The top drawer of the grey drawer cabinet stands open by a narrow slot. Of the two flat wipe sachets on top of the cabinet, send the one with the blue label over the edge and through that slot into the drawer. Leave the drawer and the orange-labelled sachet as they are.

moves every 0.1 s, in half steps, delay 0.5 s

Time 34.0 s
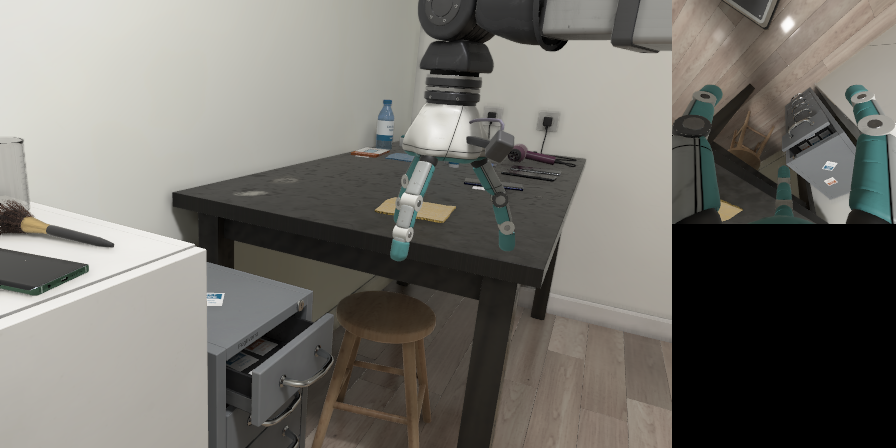C517 R535543393501600500401501513142t500418647i571541647m429541647e551482375

hold
Rt500508503i497498502m503498502
Rt500537510i482491507m517490507
Rt500569507i462482510m536479510
Rt500592489i451476507m547472507
Rt500579476i457479502m543475502
Rt500547478m527484499
Rt500518488
Rt500507494
Ri498499500m499500500
Rt500492503m496503500
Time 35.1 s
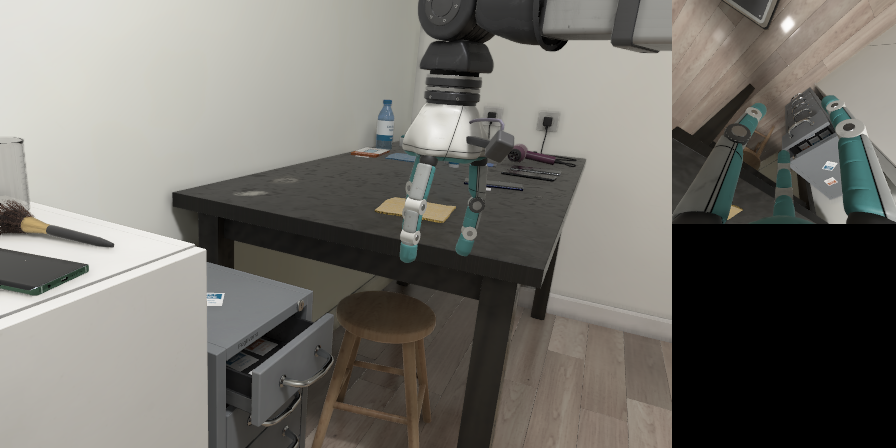C517 R535543393501600500401501513038t500499651i533523657m466519657e551482375

Rt500493501m503499498
Rt500493501m507496497
Rt500492499m510494496
Rt500496495m509495495
Rt500500492m507496496
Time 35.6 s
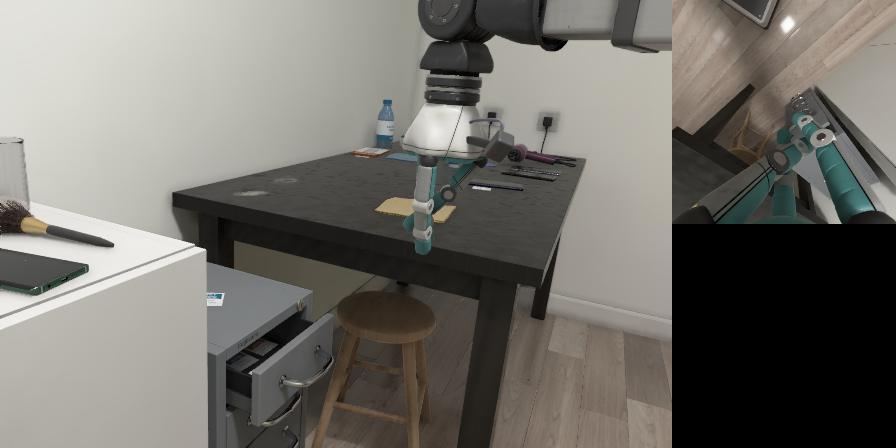C517 R535543393501600500401501513030t500531632i514513655m484509655e551482375

Rt500505486m506497496
Rt500506484m505497495
Rt500505485m505497495
Rt500502492m505497495
Rt500501494m505497494
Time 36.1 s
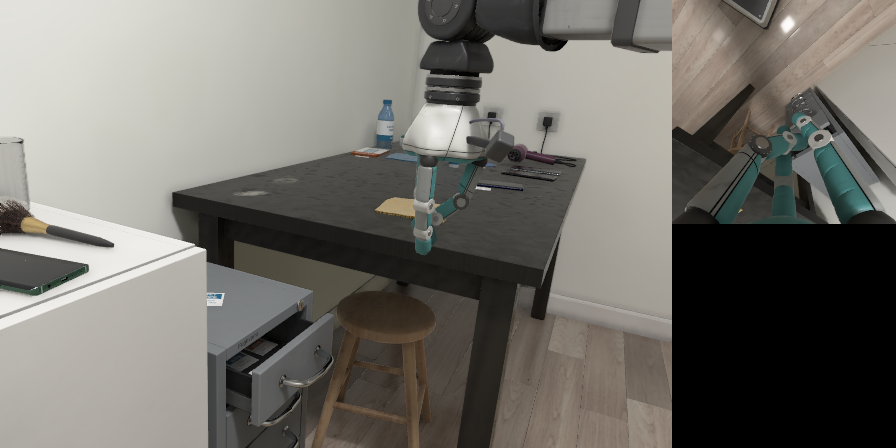C517 R535543393501600500401501513015t500521630i513513655m493504650e551482375

Rt500500495m505497494
Rt500500495m504498494
R496500503500502502500t500500494m504498494
R489500508501504504500t500501495m504498494
R476500516501508508500m504498493
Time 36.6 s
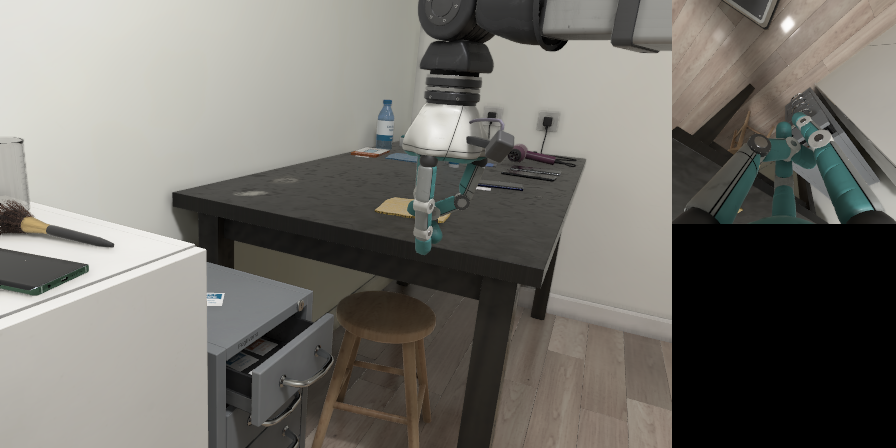C517 R535543393501600500401501513016t500528611i513513655m501499644e551482375

R461498524502514512500m503498493
R443498537501520518500t500500501m503498493
R427494549502528524500t500500501m503498493
R414492559500532528500m503498493
R404486563499536533500m502499493
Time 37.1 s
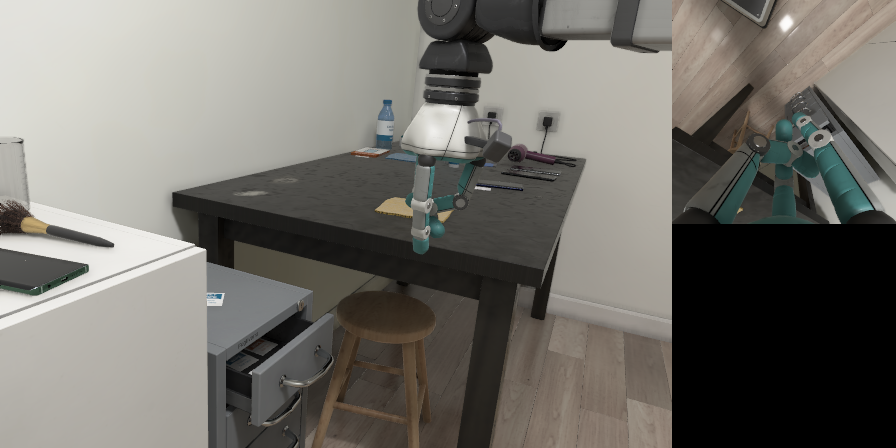C517 R533543394499600501401499515021t500528602i513513655m508495634e551482376

R401482568497538535500
R402478571497540535500t500499500m502499495
R406474573493540535500t500499500
R408470573492540538500
R410466574492540538500
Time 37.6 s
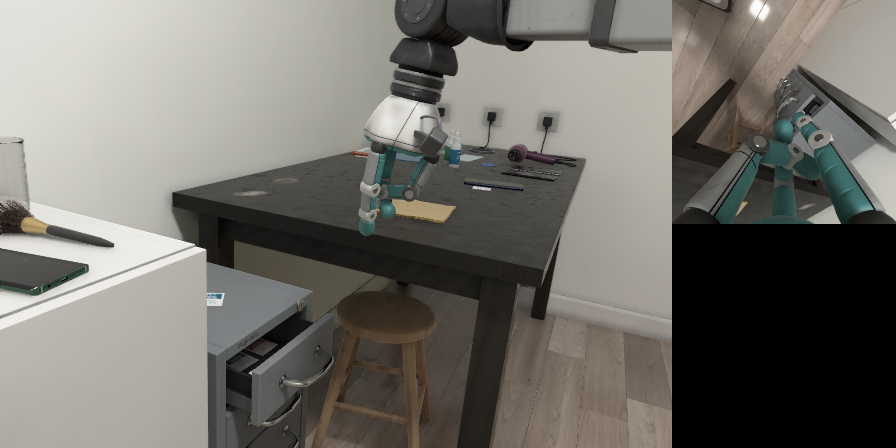C517 R515542406480598504409480537024t500529602i513513655m511493625e543482387

R412464574489538536500t500499502
R416462575487538536500
R421458577485538537500t500500503
R426458576485538537500
R434458571485534535500
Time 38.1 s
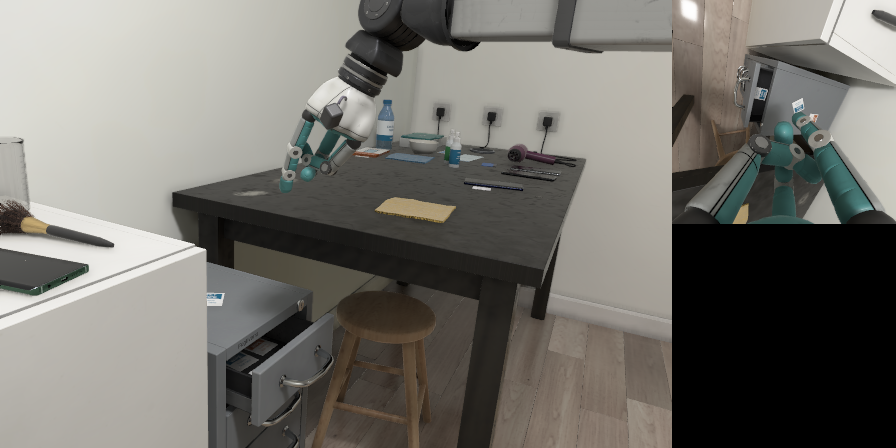C517 R489535425453587512438458567024t500529599i513513655m511493622e533482401

R444462561486528530500
R459470549487522524500t500499501
R471478537492516517500t500499500
R483484523496510511500
R492490511497506507500t500499501
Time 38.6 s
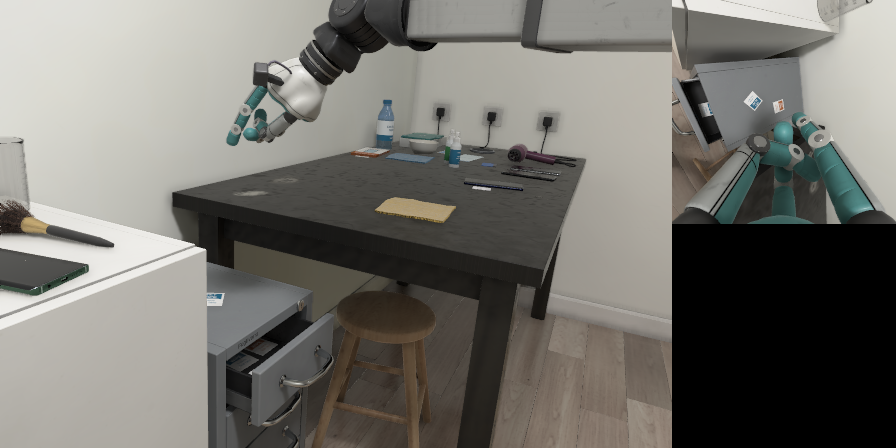C517 R468525446433571522480454587025t500529601i513513655m511493622e524482414

Rt500499502
Rt500499503
hold
hold
R500502500t500500502
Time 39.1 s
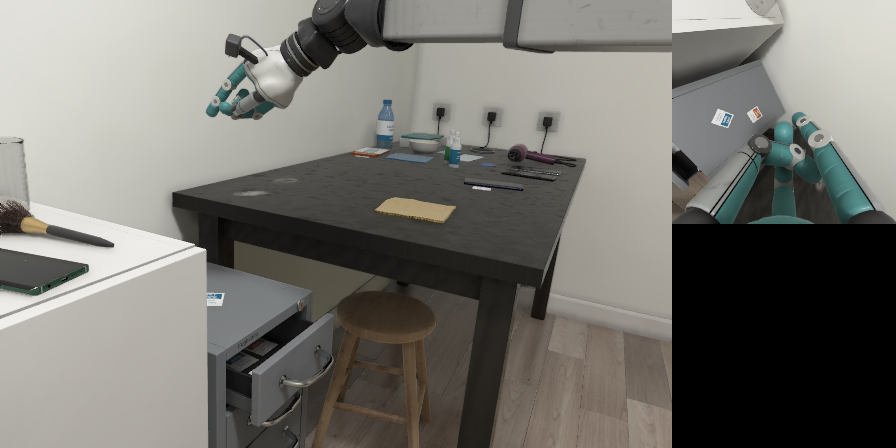C517 R459519456425560528502460592024t500529599i513513655m511493622e520482420

R500508500e500508500
R500516500t500499501e500518498
R500526500e500526498
R500532500e500534500
R500540500e498540500
R500548500e498544500
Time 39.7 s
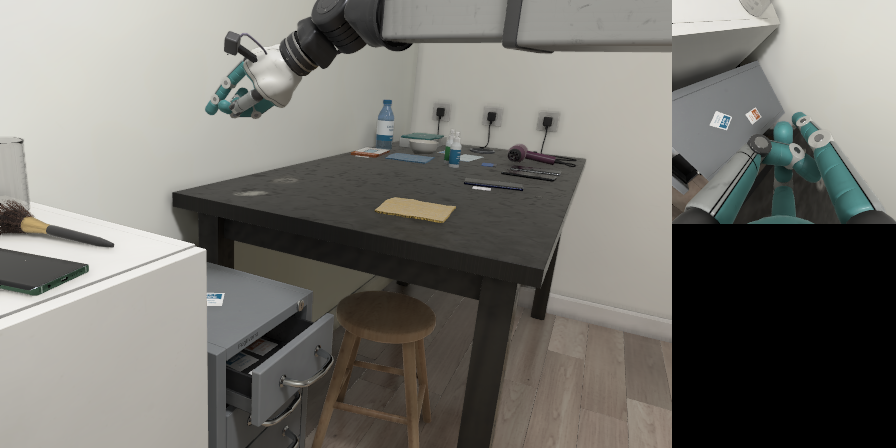C517 R459519456425560528502460592024t500529600i513513655m511493622e520482420

R500556500t500500502e496546501
R500556500t500500503e496546501
R500554500e498546500
R500552500e498546500
R500554500e498546500
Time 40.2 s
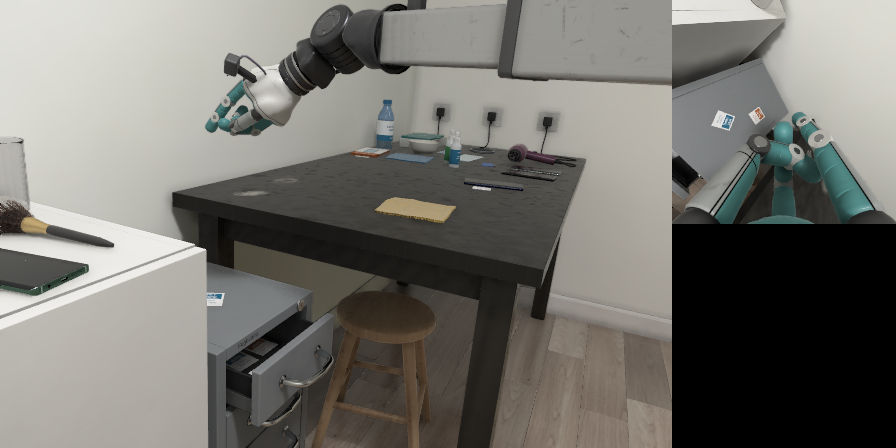C517 R459528456425560528502460592024t500529600i513513655m511493622e520491420

R500552500t500499501e500546500
R500550500t500499500e500546498
R500550500e500546498
R500552500t500499501e500546498
R500552500t500499502e500546500
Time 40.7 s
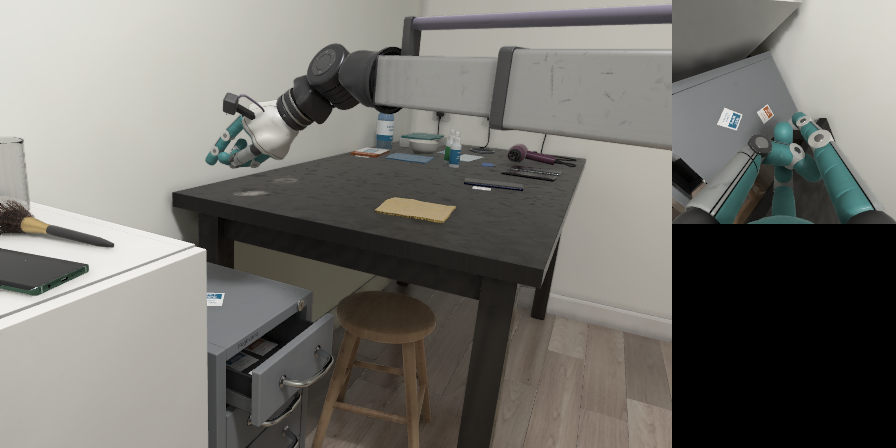C517 R459542456426562528502461592024t500529601i513513655m511493622e520504420

R502552500e500546500
R502552500t500500503e500546498
R500552500e500546500
R500552500e498546500
R500552500e500546498
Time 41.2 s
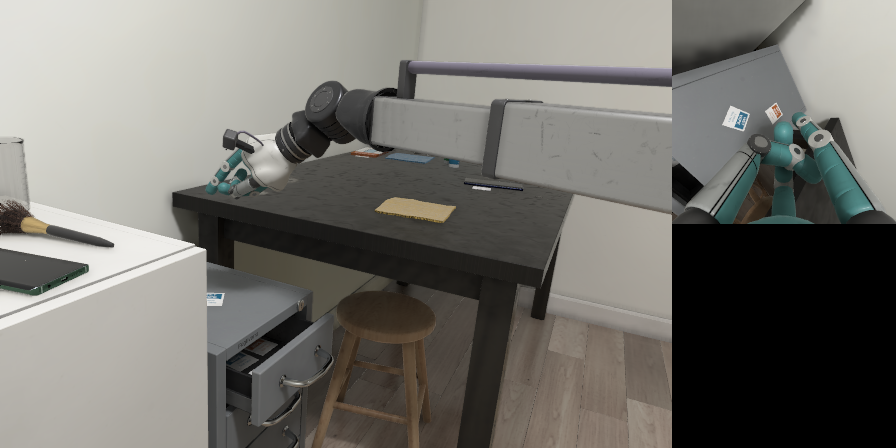C517 R459554456426562528502461592024t500529600i513513655m511493622e519516420

R500552500t500499501e500546498
R500550500t500499500e500546498
R500552500e500546498
R500552500t500499501e500546500
R500552500t500499502e500546500
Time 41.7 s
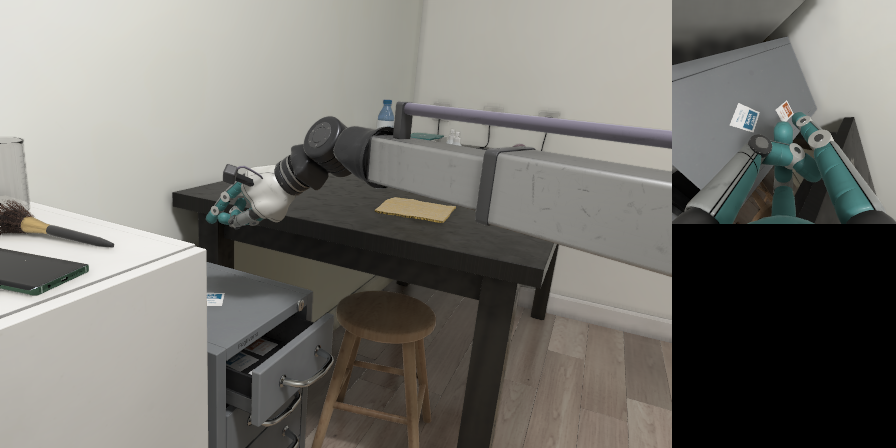C517 R459567456426562528502461592024t500529601i513513655m511493622e520529420

R500550500e500546498
R500550500t500500503e500546498
R500552500e500546498
R502552500e500546498
R502548500e502546498
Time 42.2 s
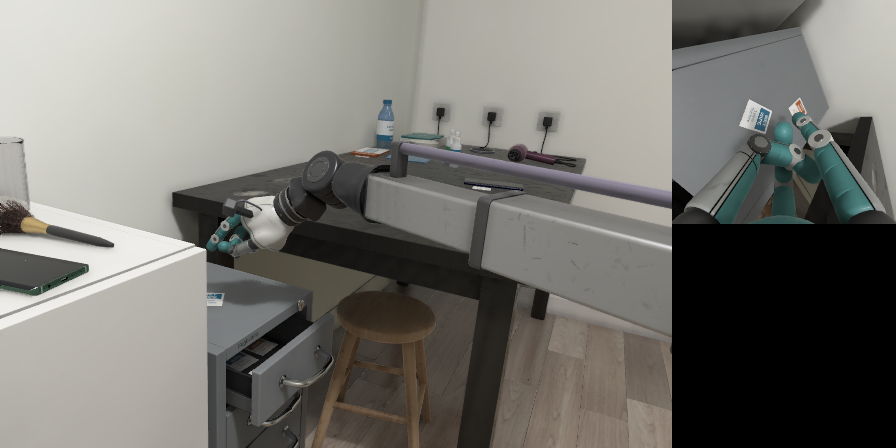C517 R459579456426562528502461592024t500529600i513513655m511493622e519541420

R500542500t500499501e504546497
R500532500t500499500e504538497
R500522500e502526498
R500510500t500499501e500512498
R500504500t500499502e500506498
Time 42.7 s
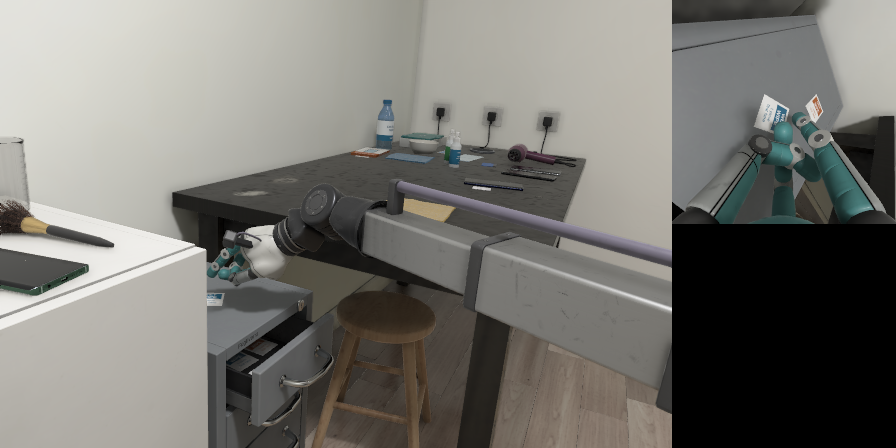C517 R459591456426561528502461592024t500529601i513513655m511493622e520554420

hold
Rt500500503
hold
hold
R500500500t500499501
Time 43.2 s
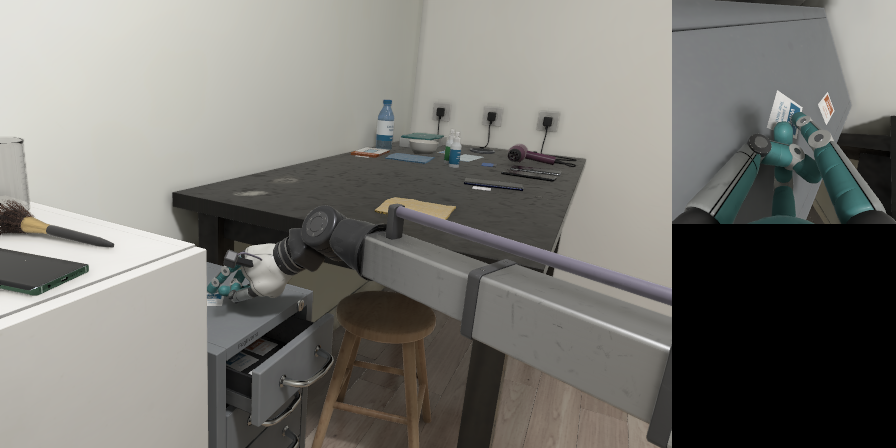C517 R459597456425560528502460592024t500529600i513513655m511493621e520560420

R496504501500500498500t500499501
R492506499t500499500
R490506500499500496500
R492506499t500499501
R494506501497500496500t500499502
R496508501497500496500
R496506503497500494500t500500503
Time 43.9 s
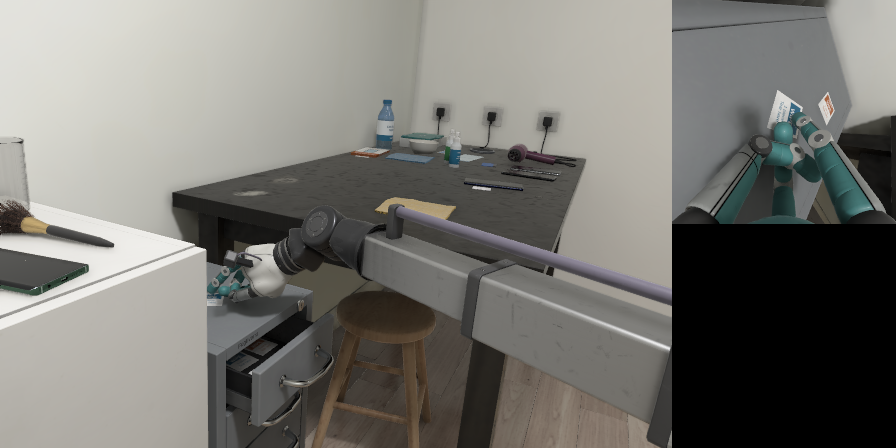C517 R458597456426561528502460592024t500529600i513513655m511493622e519560420

R498506502
R498506502499500496500
R500500500500500500500
Rt500499501
R502498500t500499500
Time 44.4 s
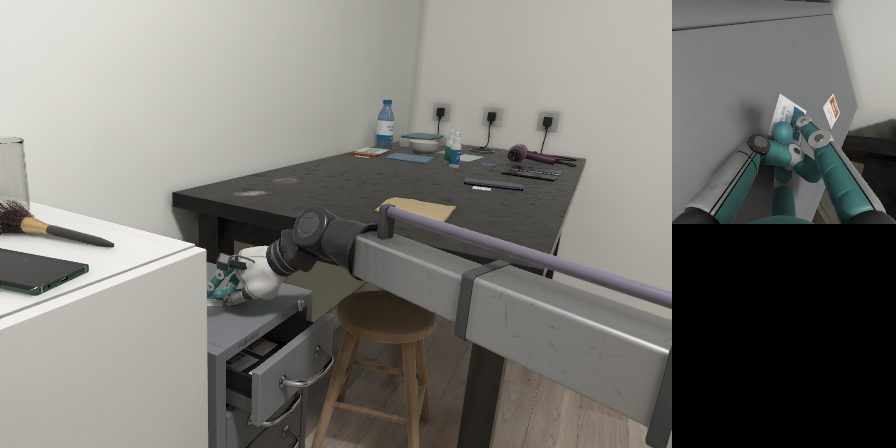C517 R456599456428563527501462592024t500529600i513513655m511493621e516560421

hold
Rt500499501
Rt500499502
R500500500500500498500
R504502497499500496500t500500503
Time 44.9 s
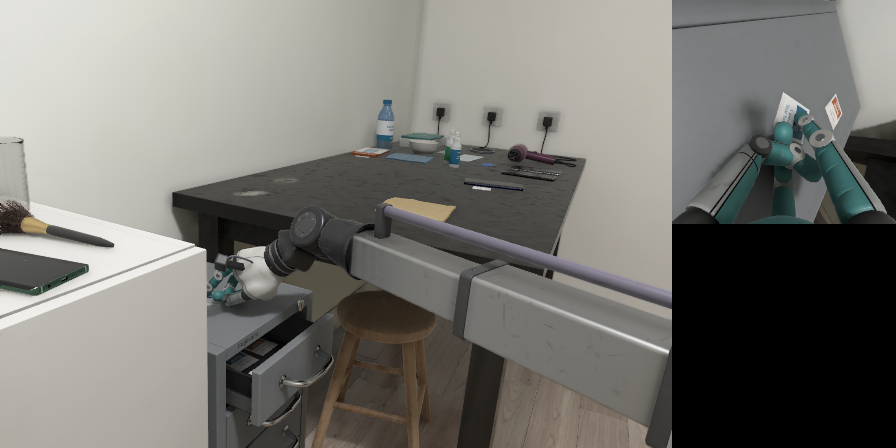C517 R456599457428564527501462592026t500529600i515514656m511493622e516560421

R507504495
R513504492500502498500
R519504489500506498500t500499501
R526502484500510500500t500499501
R535502479500514500500t500499500
R544502471498520500500
R550502466498524500500t500499501
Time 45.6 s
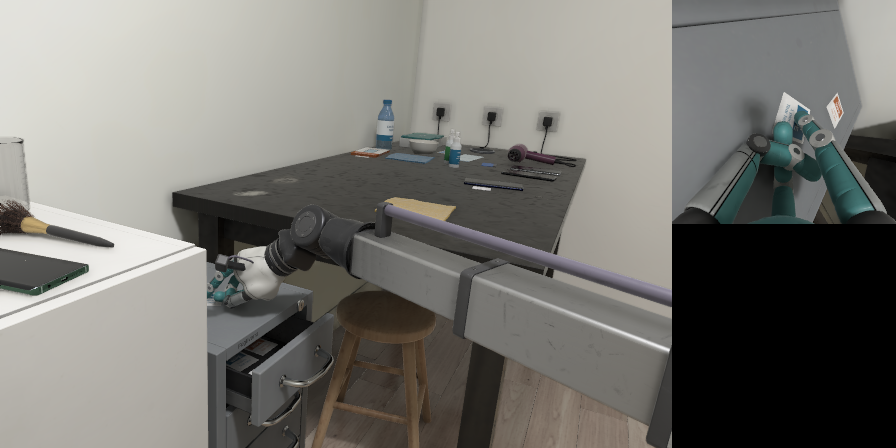C517 R457600456429565527500462592027t500529601i516515656m511493622e517560420

R553502464500528500500t500499502
R553502462500530498500
R551502464500528500500t500500503
R546502469500522500500
R539502476500516500500
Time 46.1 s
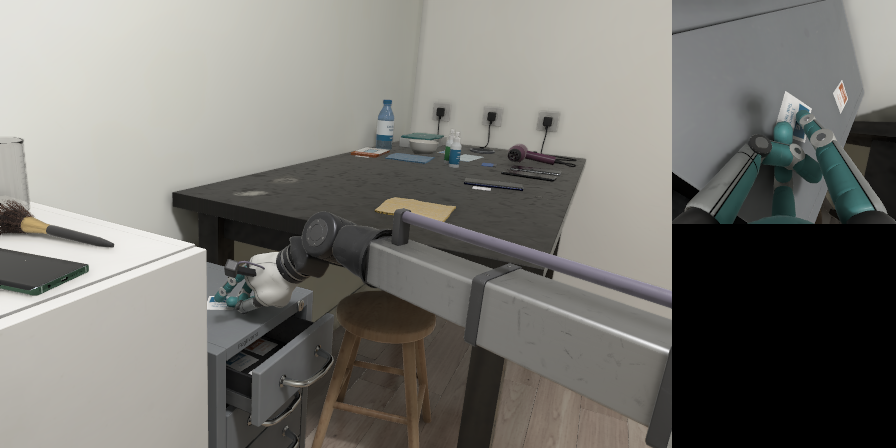C517 R466600451433566535512463592028t500529599i518516656m511493622e524560409

R531502479500512500500t500499501
R526502484t500499501
R521502489t500499500
R517502491
R517504491498500498500t500499501
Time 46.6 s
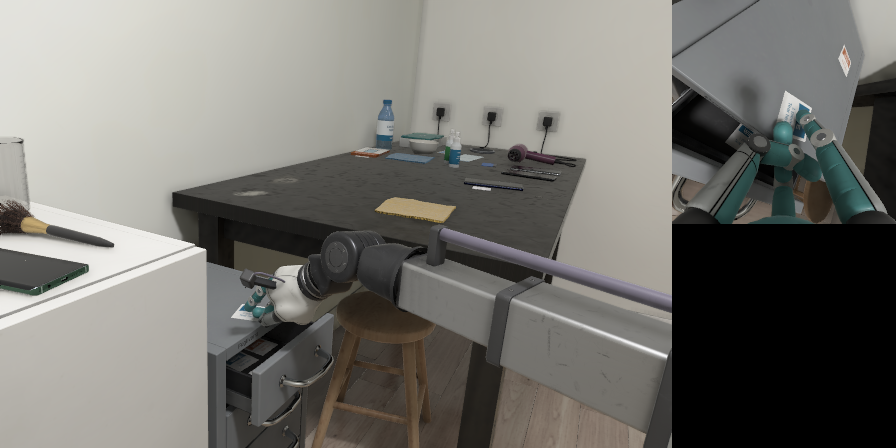C517 R479600442443565549532462587028t500529601i518515656m511493621e531560393

R517508491497500496500t500499502
R517510491495500495500
R515510492t500500503
R517506491
R517504493
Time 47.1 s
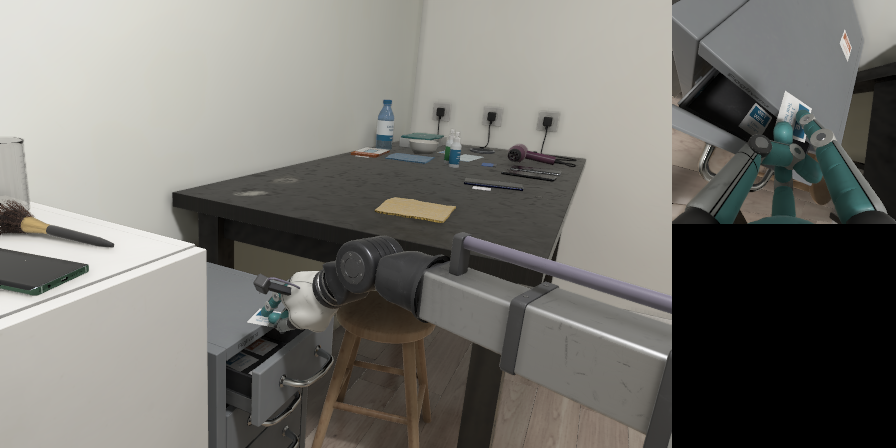C517 R485600439445565552535462586028t500529599i518515656m511493622e536560389

R513502494t500499501
R509496495502500502500t500499501
R503488495505500505500t500499500
R496478503510500511500t500499501
R489472510512500514500
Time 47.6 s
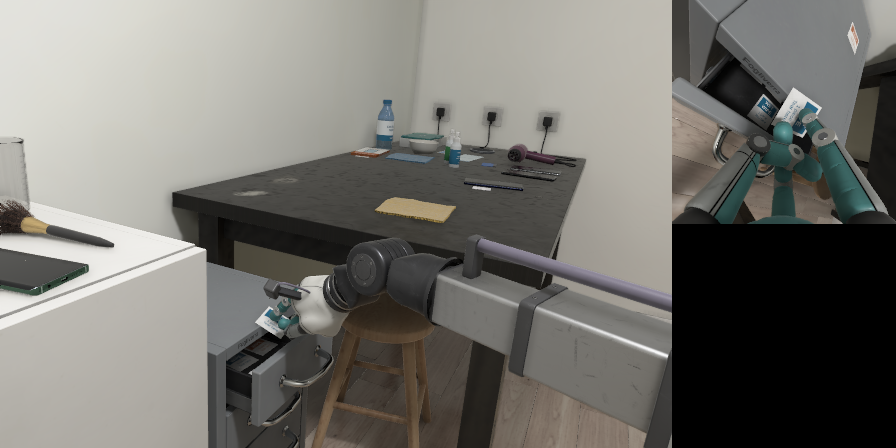C517 R489601436446568550534463586027t500529601i516515656m511493621e539560387

R488468512512500514500t500499502
R489474510512500512500
R495484505t500499503
hold
Rt500500502
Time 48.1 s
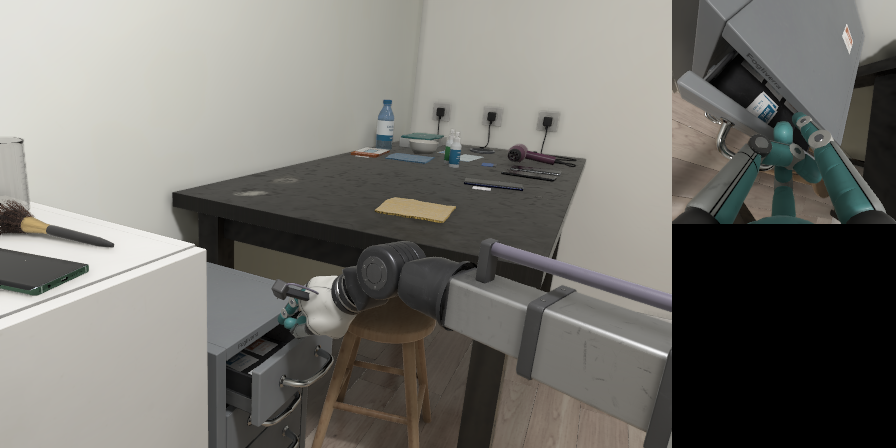C517 R490598436443562553536461585025t500529600i513513655m511493622e542560385

hold
R500496500t500499501
R500486500t500499500e498484500
R500470500t500499501e498470500
R500454500e502460500
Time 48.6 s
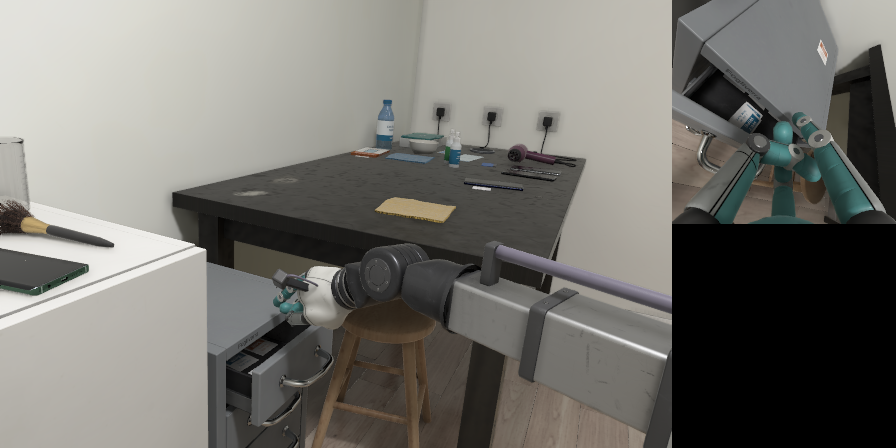C517 R488594438439555557539458582025t500529601i513513655m511493622e542560385

R500444500e502454498
R500440500t500499502e504454497
R500444500t500499503e502454498
R500448500e500454500
R500456500t500500502e498454502
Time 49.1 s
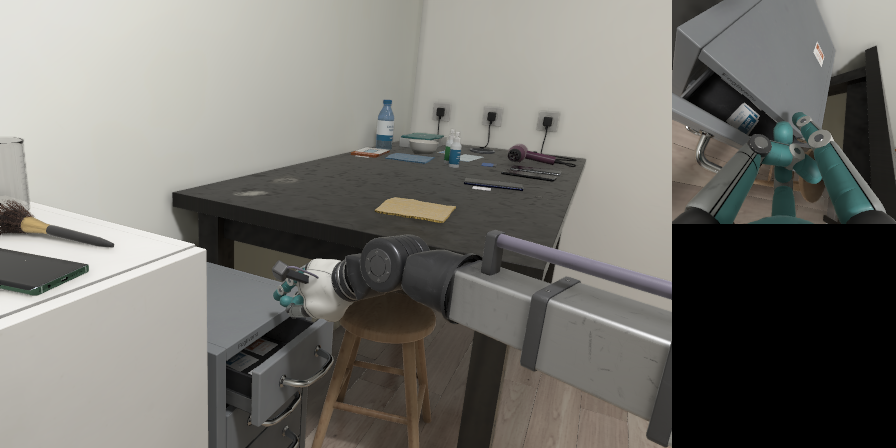C517 R488588438439555557539458582025t500529600i513513655m511493622e542554385

R500470500e496464503
Rt500499501
R500498500t500499500
hold
Rt500499501
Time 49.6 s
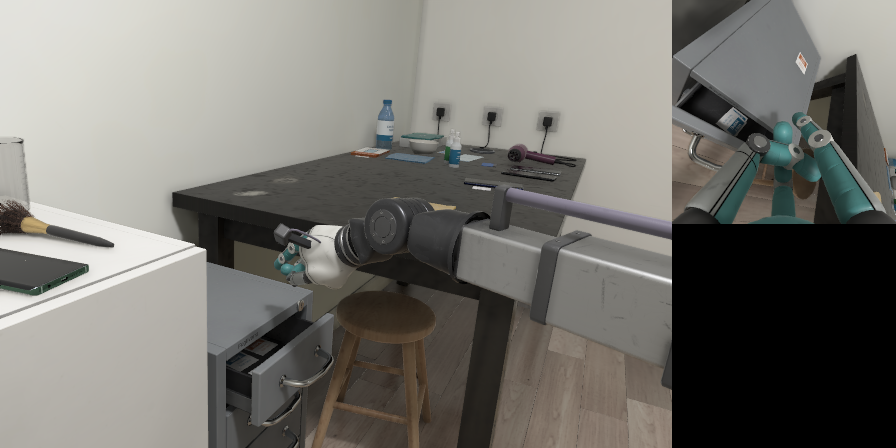C517 R488575438439554557539458582024t500529601i513513655m511493622e542542385

Rt500499502
Rt500498506i501500500m501500500
Rt500489520i514506502m488508515
Rt500451547i534517500m459525529
Rt500416548i549524494m431541525
Rt500412528i546523489m436538512
Rt500436504i531515490m452529497
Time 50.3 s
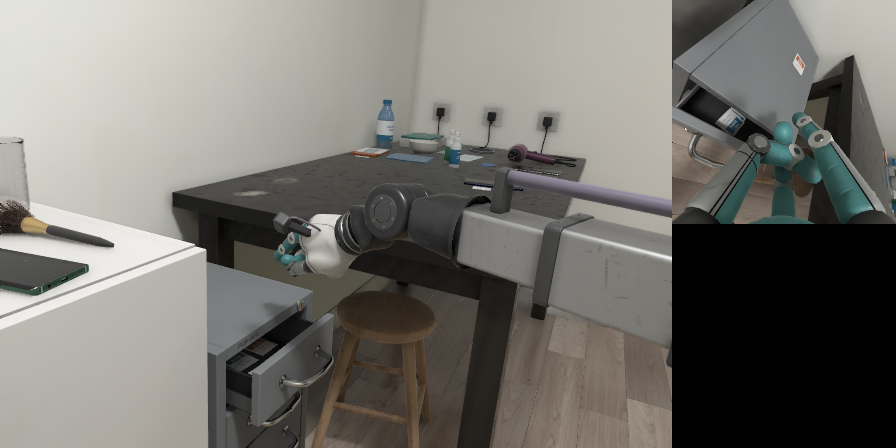C517 R488574438439555557539458582024t500528600i513513655m511492622e542540385

Rt500463493
Rt500483495
hold
Rm498501500
Rt500499500
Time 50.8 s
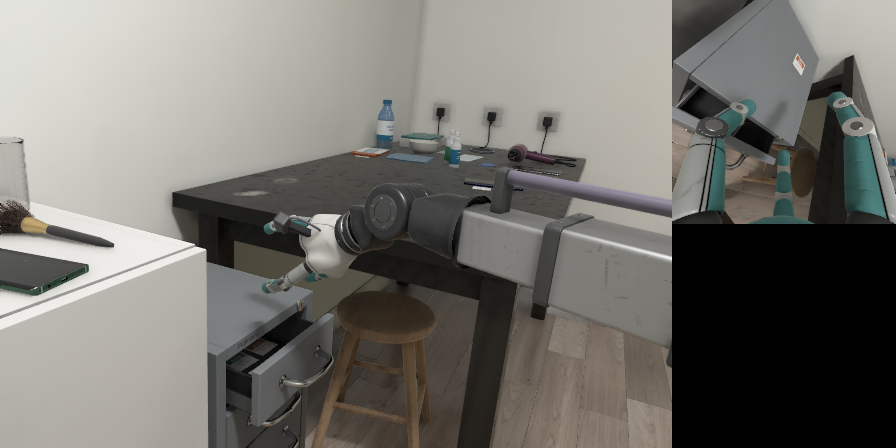C517 R488574438439555557539458582123t500435651i565538649m441534650e542540385

hold
hold
hold
hold
hold
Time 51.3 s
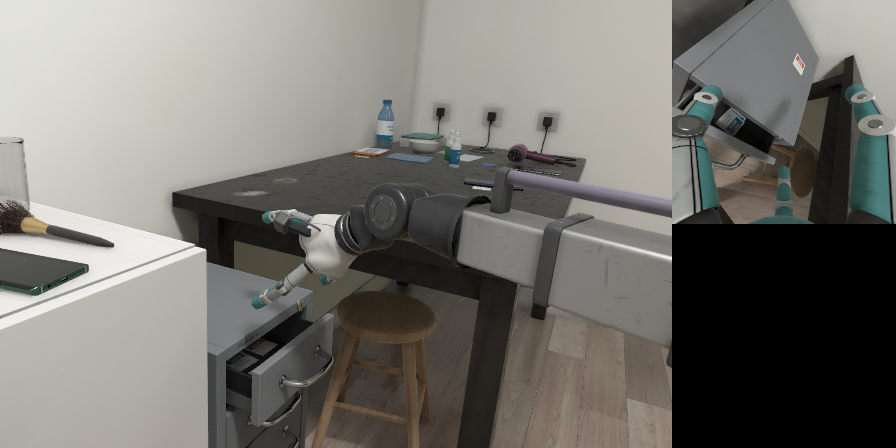C517 R488574438439555557539458582142t500418646i571541647m429541646e542540385

hold
hold
hold
hold
hold
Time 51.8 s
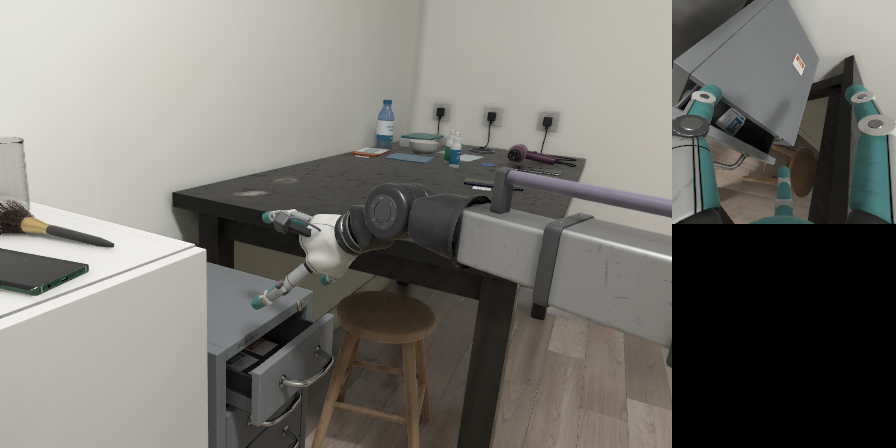C517 R488574438439555557539458582142t500418646i571541647m429541647e542540385

hold
hold
hold
hold
hold
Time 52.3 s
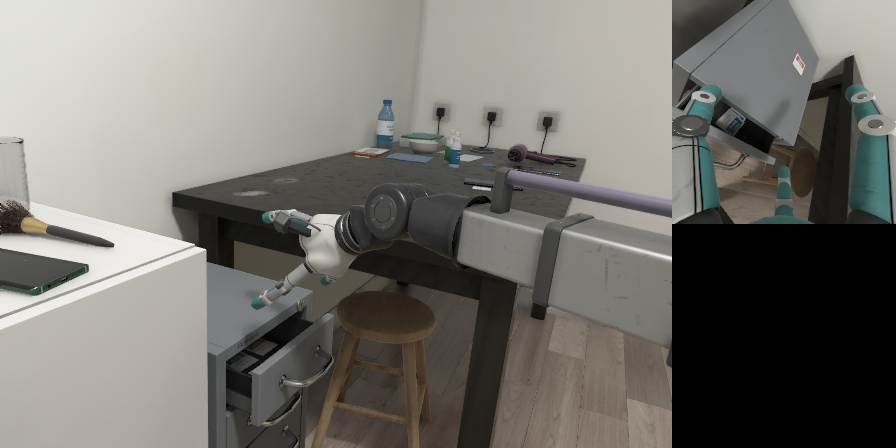C517 R488574438439555557539458582142t500418646i571541647m429541647e542540385

done
